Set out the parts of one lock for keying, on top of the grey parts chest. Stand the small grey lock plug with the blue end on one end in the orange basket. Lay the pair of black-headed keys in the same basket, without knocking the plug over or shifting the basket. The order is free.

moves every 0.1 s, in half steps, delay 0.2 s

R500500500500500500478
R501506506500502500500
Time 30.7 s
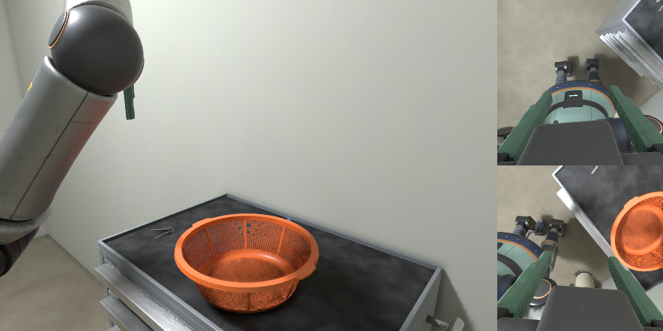C516 R437522398501600500600499505080e463495341 L366517403500600500600500504080e308483369

R502518514500504500500e515512516
R505536526500510500500e522516524
R509554542500516500500
R507566553500518500500
R508574559500520500500
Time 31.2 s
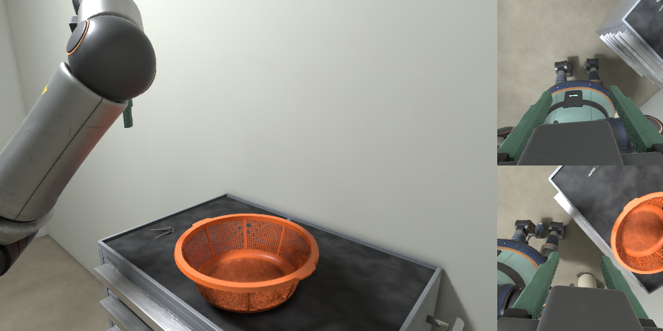C516 R438527402501600500600499499058e465497343 L366517403500600500600500504080e308483369

R509578562500522500500
R510580563500524500500
R510580563500522500500
R509578562502522501500
R510580563503522500500e507520553
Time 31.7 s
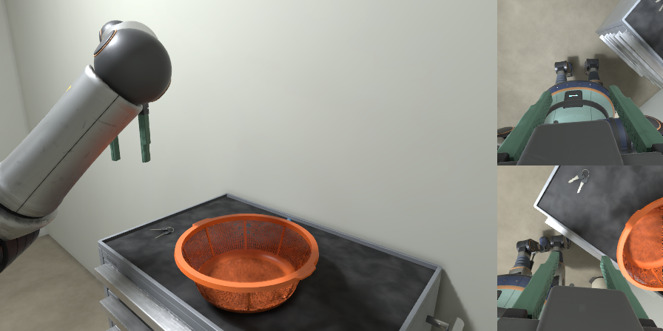C516 R440548418501600499598499479058e467499353 L366517403500600500600500504080e308483369

R510578563503522500500e506522555
R510580563502522501500
R509578562500522500500
R509578562501522498500
R509576562501522498500e491528561
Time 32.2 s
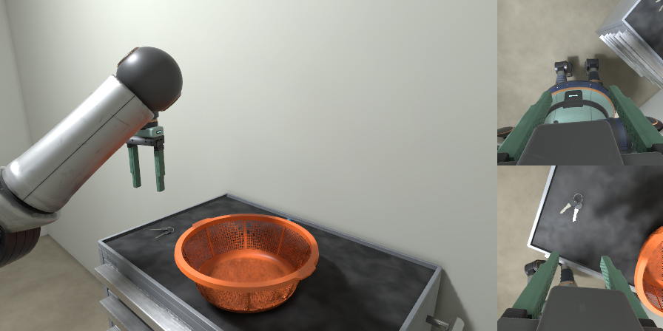C516 R442570436500600499591500459058e468503368 L366517403500600500600500504080e308483369

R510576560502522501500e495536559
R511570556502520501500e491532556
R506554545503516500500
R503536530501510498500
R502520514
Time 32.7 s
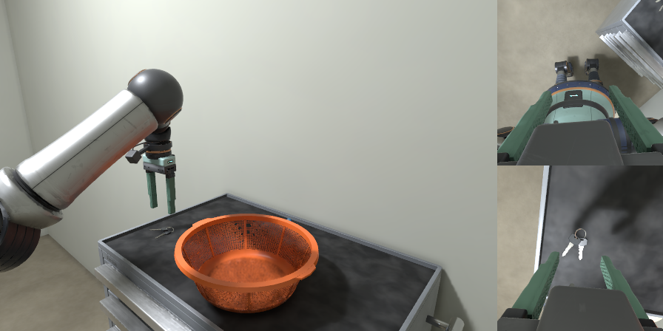C516 R445590452500600499581500442058e464510385 L366517403500600500600500504080e308483369

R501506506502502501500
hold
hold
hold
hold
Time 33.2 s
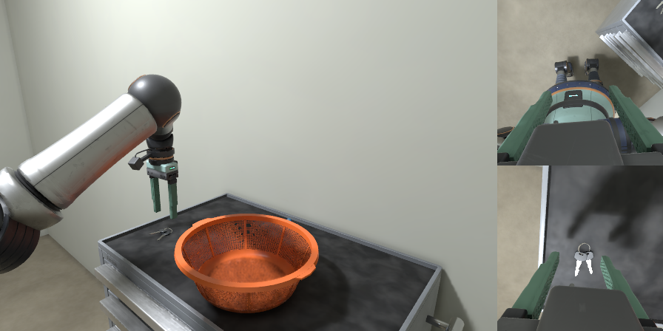C516 R445594455500600500579500439058e463513389 L366517403500600500600500504080e308483369

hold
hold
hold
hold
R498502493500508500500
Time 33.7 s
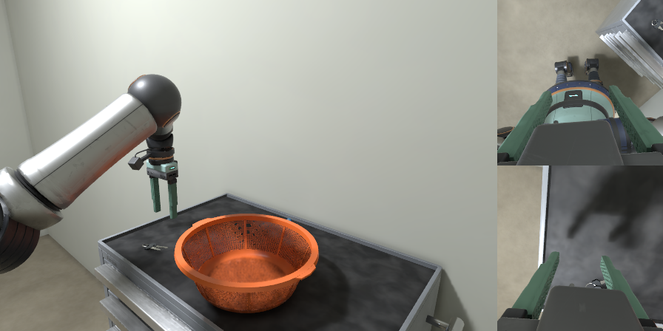C516 R445594455500600500579500439058e463512389 L366517403500600500600500504080e308483369

R496502485500516500500e511504488
R495502474500530500500e520506480
R494502465500542500500e516496475
R491502458500550500500e510486473
R489504452498554499500
